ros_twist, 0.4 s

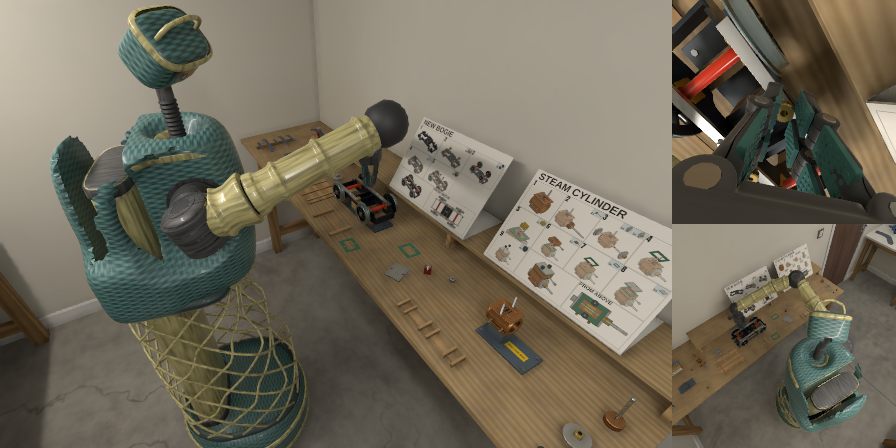R 682 252 124, 0 -1 -100, 79 -61 1, 16. Base. Camera 226 -985 883, 19 78 -60, 96 -26 -4

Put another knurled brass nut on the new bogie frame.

twist: {linear: {x: -0.002, y: 0.003, z: -0.005}, angular: {x: 0.00, y: -0.01, z: 0.01}}
gripper: {position: 0.000}
cmd_vel: {linear: {x: 0.000, y: 0.000}, angular: {z: 0.000}}
